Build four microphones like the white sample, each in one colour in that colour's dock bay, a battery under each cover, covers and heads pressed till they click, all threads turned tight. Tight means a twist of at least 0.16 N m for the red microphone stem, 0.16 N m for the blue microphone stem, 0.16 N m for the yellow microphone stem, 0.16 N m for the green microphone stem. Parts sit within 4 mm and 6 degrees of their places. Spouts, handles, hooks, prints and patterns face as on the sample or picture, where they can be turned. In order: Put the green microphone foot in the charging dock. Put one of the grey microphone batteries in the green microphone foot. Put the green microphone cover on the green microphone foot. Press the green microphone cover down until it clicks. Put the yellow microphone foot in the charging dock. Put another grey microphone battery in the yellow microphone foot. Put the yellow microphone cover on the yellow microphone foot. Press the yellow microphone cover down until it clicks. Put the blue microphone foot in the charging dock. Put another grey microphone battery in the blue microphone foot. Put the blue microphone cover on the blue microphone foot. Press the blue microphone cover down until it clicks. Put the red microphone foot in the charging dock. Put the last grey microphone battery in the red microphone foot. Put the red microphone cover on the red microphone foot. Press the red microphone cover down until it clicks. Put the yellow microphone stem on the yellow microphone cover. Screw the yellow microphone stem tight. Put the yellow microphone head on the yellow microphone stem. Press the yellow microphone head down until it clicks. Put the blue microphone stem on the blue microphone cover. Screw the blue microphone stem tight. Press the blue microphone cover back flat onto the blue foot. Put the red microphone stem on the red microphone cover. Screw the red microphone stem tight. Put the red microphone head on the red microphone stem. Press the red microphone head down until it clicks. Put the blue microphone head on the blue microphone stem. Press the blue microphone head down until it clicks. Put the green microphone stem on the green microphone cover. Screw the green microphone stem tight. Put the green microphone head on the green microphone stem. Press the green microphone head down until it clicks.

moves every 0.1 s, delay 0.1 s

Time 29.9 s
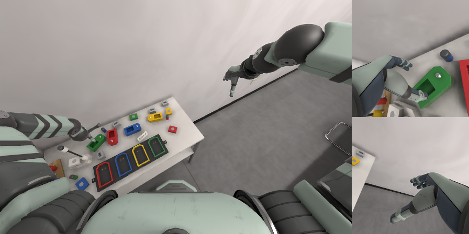C556 R554586346500600500499500600081t513490603i518589604m503590605r489590602e596523269 L368670324501600499588499452070t513502604i520419606m505419605r491466555e389559282 E500556

hold
L500500499
hold
L501501499
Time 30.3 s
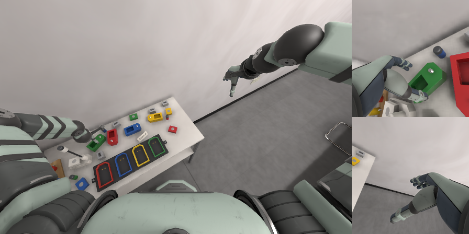C556 R554586346500600500499500600081t513490603i518589604m503590605r489590602e596523269 L371672323502600499587498451070t513502604i520419606m505419605r491466555e390560283 E500556

L501509499500500501500
L501517499
L501523499
L501522499
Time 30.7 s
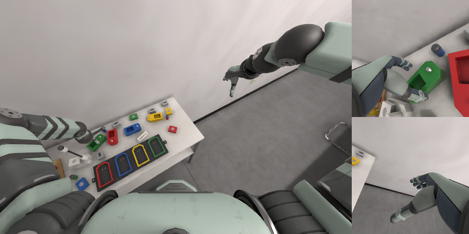C556 R554586346500600500499500600081t513490603i518589604m503590605r489590602e596523269 L371676323501600499587499451070t513502604i520419606m505419605r491466555e391564285 E500556

L501513499
L500504499
Le499501498
hold
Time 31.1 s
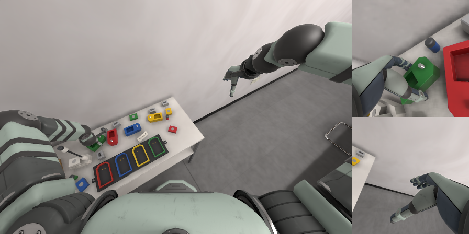C556 R554586346500600500499500600081t513490603i518589604m503590605r489590602e596523268 L371682323501600499587499451070t513502604i520419606m505419605r491466555e392569287 E500556

hold
hold
L501499499
Lt500496500i500502500m500503500
Lt500495500i500504500m500505500
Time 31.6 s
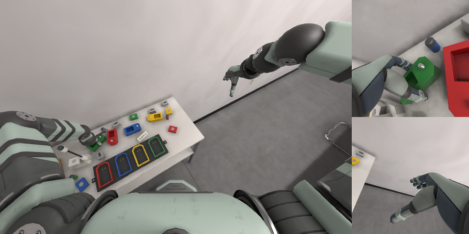C556 R554586346500600500499500600081t513490603i518589604m503590605r489590602e596523269 L371682323501600499587499451070t513502604i520419606m505419605r491466555e392569287 E500556

Lt500495500m500505500
Lt500495500i500504500m500505500
Lt500495500i500504500m500505500
Lt500495500m500505500
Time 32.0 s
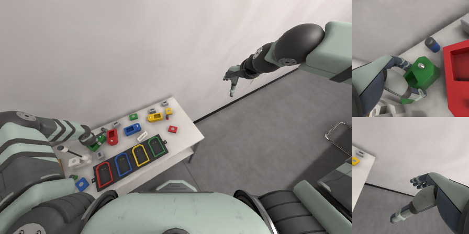C556 R554586346500600500499500600081t513490603i518589604m503590605r489590602e596523269 L371682323501600499587499451059t513496605i520424606m505425605r491466555e392569287 E500556

Lt500496500i500504500m501500500
Lt500501500i500504500m500499500
Lt499500500i500499500m500501500
Lt500488499i500504500m500507499r500500499
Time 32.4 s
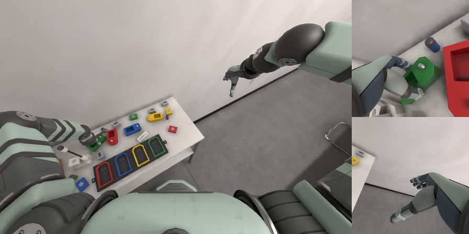C556 R554586346500600500499500600081t513490603i518589604m503590605r489590602e596523269 L371682323501600499587499451056t513494605i520427606m506426605r491466555e392569287 E500556

Lt501475497i499510500m500513498r500500497
Lt503467493i499516499m499516497
L500494499500499500500
L501484499500496500500t503468492i499517498m499518496r500500498
L505473499500488500500r500500498
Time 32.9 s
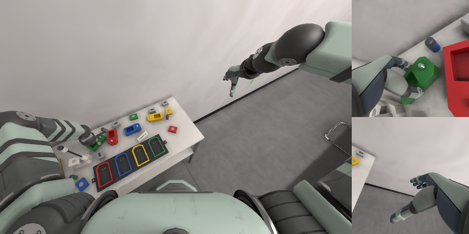C556 R554586346500600500499500600081t513490603i518589604m503590605r489590602e596523269 L371682323501600499588499452051t513491605i519427606m505427605r492466553e392568286 E500556

L513461499500476500500t502469492r500500498
L527459498500468501500r500500498
L543464497500465501500
L555477495499466501500r500499498
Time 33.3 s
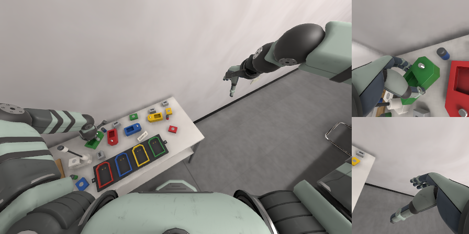C556 R554586346500600500499500600081t513490603i518589604m503590605r489590602e597523269 L376668323501600499598498479051t513491604i519428605m505428605r492466550e395561288 E500556

L561488495499470501500
L564498494499475501500e551502533
L564502494500479500500r500499498e559499531
L564504493500482500500e558501525
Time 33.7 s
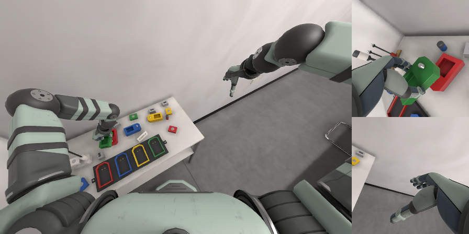C556 R554586346500600500499500600081t513490603i518589604m503590605r489590602e596523268 L398663321500600499598500521051t513491604i519428605m505428605r492465549e410560300 E500556

L563504493500485500500e549508518
L563504494500489500500e546506513
L562504494500492499500e547509510
L562504494500494499500e547510507
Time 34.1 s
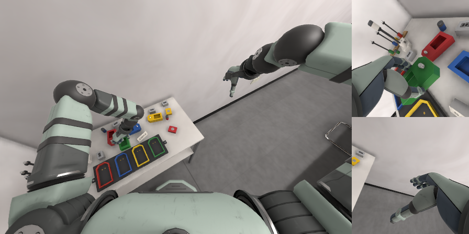C556 R554586346500600500499500600081t513490603i518589604m503590605r489590602e596523268 L424665319500600499591501542051t513491604i519428605m505428605r491465547e431561308 E500556

L561504494500495500500e548508504
L560506494500497500500e551512500
L560509494
L552512494t501468492r500499500
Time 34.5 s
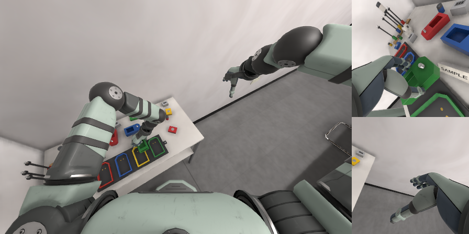C556 R554587346500600500499500600081t513490603i518589604m503590605r489590602e596523268 L449668316499600499588501548051t513491604i519428605m505428605r491465547e451565309 E500556

L539514496500499499500
L522513497
L508506499
L500501499
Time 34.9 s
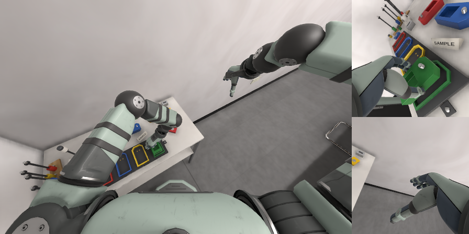C556 R554586346500600500499500600081t513490603i518589604m503590605r489590602e595523268 L466673315500600499587501549051t513491604i519428605m505428605r491464547e464572308 E500556

hold
hold
hold
hold
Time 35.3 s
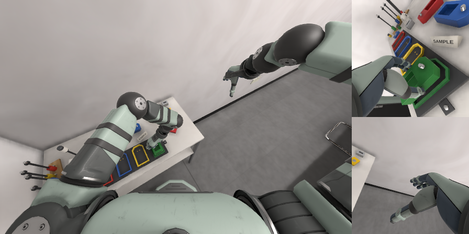C556 R554586346500600500499500600081t513490603i518589604m503590605r489590602e596523268 L467673315500600499587501549051t513491604i519428605m505428605r491464547e465572307 E500556

L498498498
hold
hold
hold
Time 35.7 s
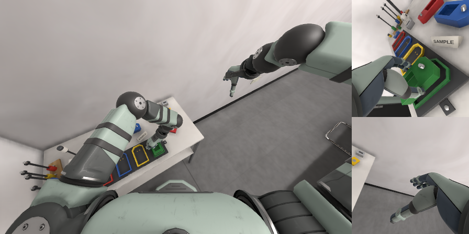C556 R554586346500600500499500600081t513490603i518589604m503590605r489590602e596523268 L466673315500600499587501549051t513491604i519428605m505428605r491464547e464572308 E500556

hold
L499501501500501500500
L498503503
L498504502
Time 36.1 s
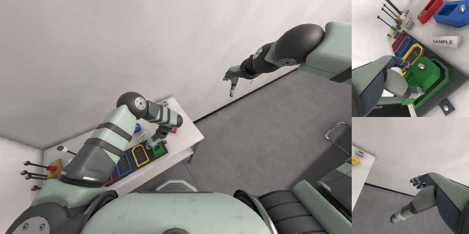C556 R554586346500600500499500600081t513490603i518589604m503590605r489590602e596523268 L466674315500600499588501548051t512491604i519428605m505428605r491464547e464572308 E500556

L499503500
L500504499
L499505499501500500500
L499506498
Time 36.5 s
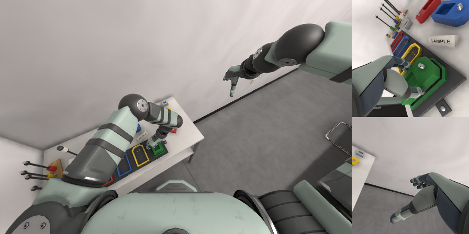C556 R554586346500600500499500600081t513490603i518589604m503590605r489590602e596523268 L466676316500600499588501548051t513491604i519428605m505428605r491464547e465574307 E500556

L499506498
L499507499
L499506499
L499503499
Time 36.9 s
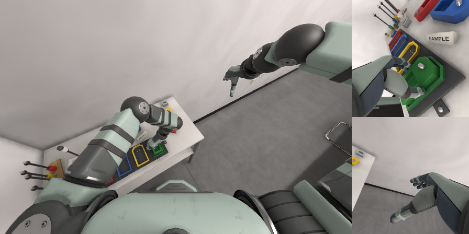C556 R554586346500600500499500600081t513490603i518589604m503590605r489590602e596523268 L466679316500600499587501548051t512491604i519428605m505428605r491464547e466577307 E500556

L499503499
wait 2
Lt501483498i500508500m500509499
L499501499t501500500i500500501m500501500
L499500499t500501500i500499500m500499500
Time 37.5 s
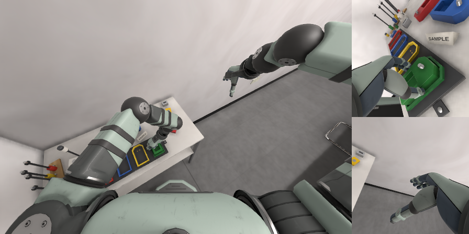C556 R554586346500600500499500600081t513490603i518589604m503590605r489590602e595523269 L466679316500600499587501549052t512492604i519428605m505428605r491464547e466577307 E500556

L499497499500501499500
L497488500500503499500t499500500i500499500m500499500
L492480503500506500500t500501500i500499500m500499500
L476477511500514501500t500504500i500495500m500495500
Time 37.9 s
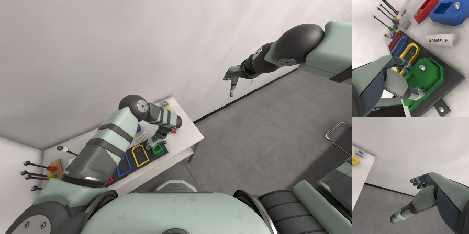C556 R554586346500600500499500600081t513490603i518589604m503590605r489590602e596523268 L465676316501600499589500546056t512494604i519426606m505426605r491464547e465575307 E500556

L460480519500522500500t501508500i500492500m500492500r500501504
L448485526500527500500t501507500i500493500
L444491529500528500500t501504500i500497500m500497500r500501504
L442494530500529500500i500501500m500501500r500501504
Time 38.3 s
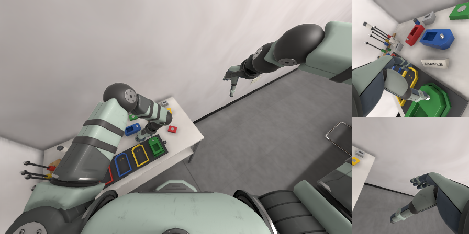C556 R554586346500600500499500600081t513490603i518589604m503590605r489590602e595523269 L449669325500600499599500516070t512501604i519418606m505419605r492465550e458565309 E500556

L442496530500529500500t500499500i500503500r500501504
L443496529500529500500r500501504
L443497529501529500500
L443497529501529500500
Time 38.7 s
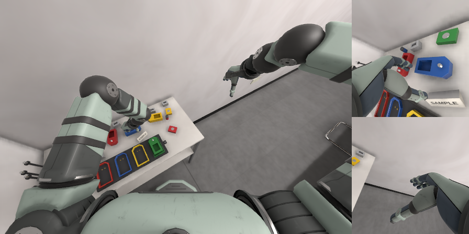C556 R554586346500600500499500600081t513490603i518589604m503590605r489590602e596523268 L426667338500600498597500475068t513501604i519421606m505420605r492466555e446559309 E500556

L442497529500529500500
L443499530500529500500
L445502528500528500500
L456508522501524500500
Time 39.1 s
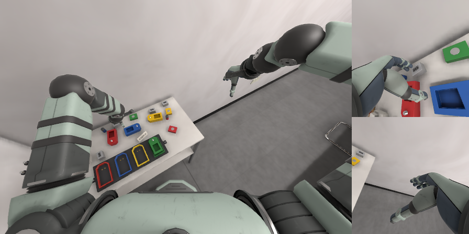C556 R554586346500600500499500600081t513490603i518589604m503590605r489590602e596523268 L403667351500600499579499439067t513500604i519421606m505420605r492466555e431556307 E500556

L469511515501519500500
L485508508500511500500
L495503502
hold
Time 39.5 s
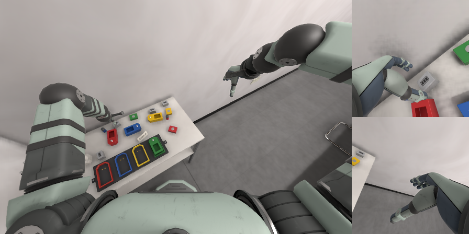C556 R554586346500600500499500600081t513490603i518589604m503590605r489590602e597523268 L392671357500600499563499423067t513500604i519421606m505420605r492466555e421562305 E500556

L501499498501500500500
L501499499
hold
hold
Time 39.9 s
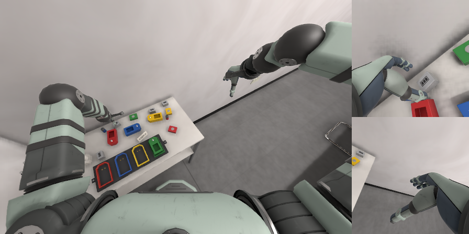C556 R554586346500600500499500600081t513490603i518589604m503590605r489590602e596523268 L392671357500600500563500423067t513500604i519421606m505420605r492466555e420562305 E500556

hold
L502499499
hold
hold
hold
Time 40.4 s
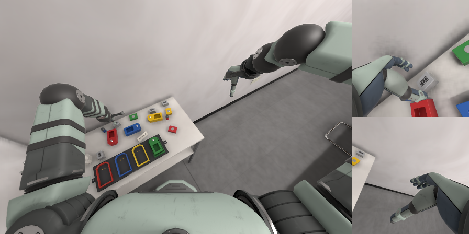C556 R554586346500600500499500600081t513490603i518589604m503590605r489590602e596523268 L392671357500600500563500423067t513500604i519421606m505420605r492466555e421562305 E500556

L501510498499499500500t500495500i500502499m500504500
L501520498499498500500t500494500i500505499m500507500
L500525498500498500500t500494500i501508500m500505500
L500522499t500494500i501505500m500505500
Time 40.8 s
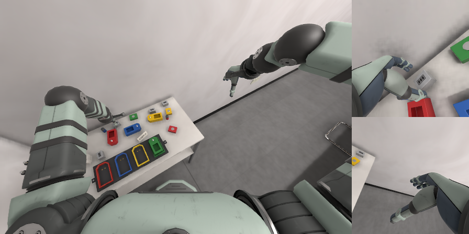C556 R554586346500600500499500600081t513490603i518589604m503590605r489590602e596523268 L392675357500600498564499424061t513497604i519424605m505424605r492466555e421566306 E500556

L500513499t500498500i500501500m500502500
L500504499t500491500i500504500m500504500r500500499
Lt500499500i500502500m500501500r500501500
Lt500497500m500502500
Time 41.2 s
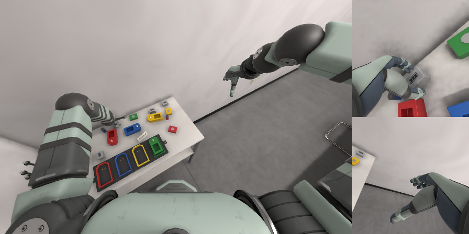C556 R554586346500600500499500600081t513490603i518589604m503590605r489590602e596523268 L392681356500600499565499424051t513492604i520428605m505428605r492466555e422572306 E500556

Lt500501500i500501500m501502500r500500501
hold
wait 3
Lt500497500i500504500m500503500
Lt500495500i500505500m500505500
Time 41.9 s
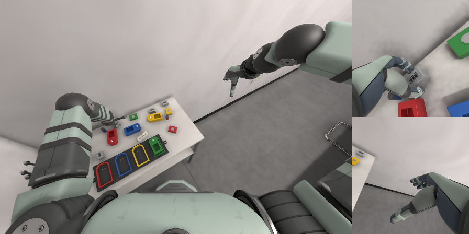C556 R554586346500600500499500600081t513490603i518589604m503590605r489590602e596523268 L392681356500600499565499424047t513490604i520431605m506431605r492466556e421572306 E500556

Li500505500
Lt500496500i500505500m500505500
Lt500496500i500505500m500505500
Lt500496500i500505500m500505500
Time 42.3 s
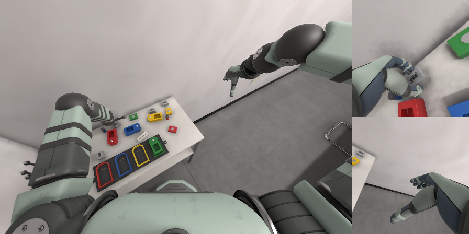C556 R554586346500600500499500600081t513490603i518589604m503590605r489590602e596523268 L392681356500600499565499424037t513486604i520436605m506436605r492466556e421572306 E500556

L500499499t500496500i500505500m500505500
Lt500501500i500501500m500505500
Lt500495499i500502499m499502499r500500499
Lt501485497i499506499m499506498r500500498
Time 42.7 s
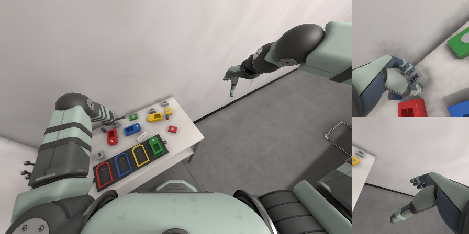C556 R554586346500600500499500600081t513490603i518589604m503590605r489590602e596523268 L392681357500600499565499424031t513485605i520440605m506441606r492466556e421572306 E500556

L500499499t502475493i499511497m499509496r500500497
Lt502474492i498512497m500511496
L500493499500501500500t502475492i498514496m500513495r500500498
L501483499500503500500r500500498
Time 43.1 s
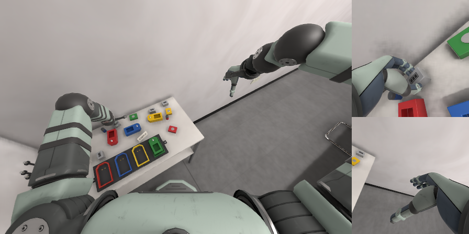C556 R554586346500600500499500600081t513490603i518589604m503590605r489590602e596523268 L392681356500600499565499424028t513481604i520441605m505441605r492466553e421572306 E500556

L506470496500510500500r500500498
L516460490500520500500r500500498
L529459482500528500500
L542468475500531499500r500500498
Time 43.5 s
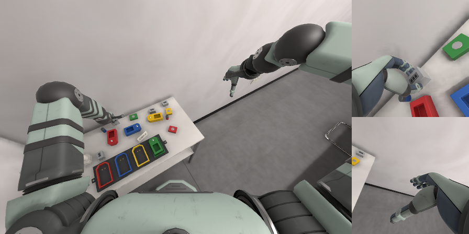C557 R554586345500600500499500600081t513490603i518589604m503590605r489590602e596523268 L397669354500600499549499413028t513481604i519441605m506441605r492466551e421560304 E500556

L550481470500532499500
L554491469500532500500
L555498469500532500500t501475492r500499498
L555500468499532500500
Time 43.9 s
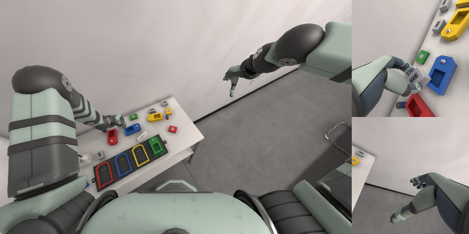C556 R554586346500600500499500600081t513490603i518589604m503590605r489590602e596523269 L417661342499600500506500400028t513481604i519441605m506441605r492466549e423547302 E500556

L555501467499532500500
L555501468500533499500
L555502468500533499500r500499499
L555502468500533500500
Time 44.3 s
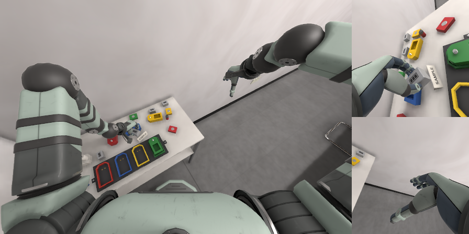C556 R554586346500600500499500600081t513490603i518589604m503590605r489590602e596523268 L439662329500600499461499408028t512481604i519441605m506441605r492465548e428546303 E500556

L555503468500532500500
L554505468500532499500
L547509471500529499500
L536513478500524500500
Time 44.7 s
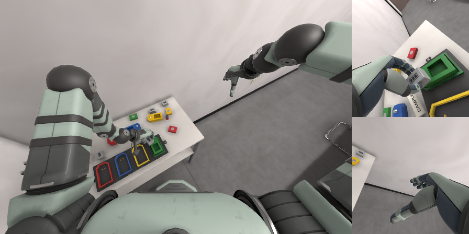C556 R554586346500600500499500600081t513490603i518589604m503590605r489590602e596523268 L462664316500600499424499435028t512481604i519441605m506441605r492464547e436549306 E500556

L522512486500516500500
L509506494
L501501498
hold
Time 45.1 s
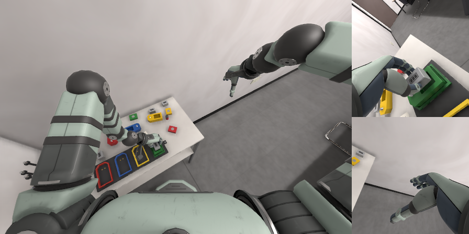C556 R554586346500600500499500600081t513490603i518589604m503590605r489590602e596523268 L470668312499600500413499451028t512481604i519441605m506441605r492464547e442554308 E500556

hold
hold
hold
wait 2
L498502499
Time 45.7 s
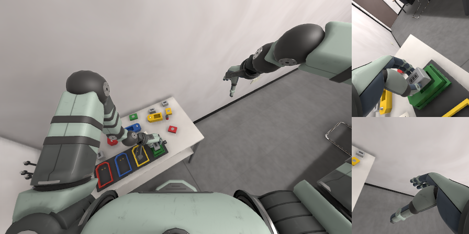C556 R554586346500600500499500600081t513490603i518589604m503590605r489590602e596523268 L469668312500600499413499450028t512481604i519441605m506441605r492464547e442554308 E500556

L497505498500499499500
L498507498
L499507499
L500507499
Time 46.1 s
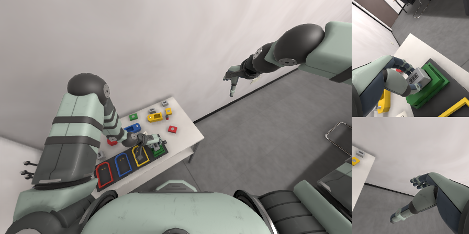C556 R554586346500600500499500600081t513490603i518589604m503590605r489590602e596523268 L469670312500600499414500450028t512481604i519441605m506441605r492464547e441556308 E500556

L500507499
L500508499
L499509499
L499510499
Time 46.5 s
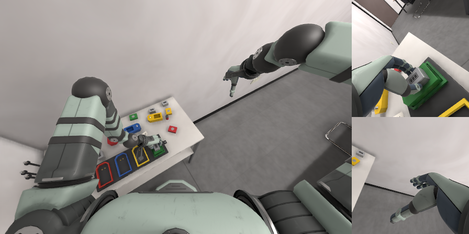C556 R554586346500600500499500600081t513490603i518589604m503590605r489590602e596523269 L469673312501600499414500449028t512481604i519441605m506441605r492464547e440560309 E500556

L499509499t503475492
L499506499
hold
hold
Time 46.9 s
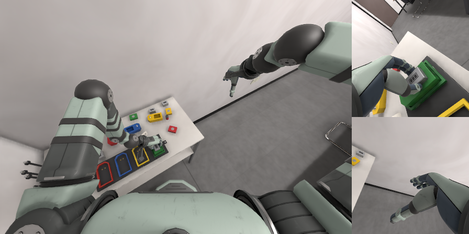C556 R554586346500600500499500600081t513490603i518589604m503590605r489590602e596523269 L469675312501600499414500449028t512481604i519441605m506441605r492464547e440562310 E500556

hold
Lt502487497i500507499m499506498
L498502499t499500500i500500501m500501500
L498501499t500501500i500499500m500499500
L498499499
L497491500500498500500t500500499i500499500m500499500
L494482504500494500500t500501500i500499500m500499500
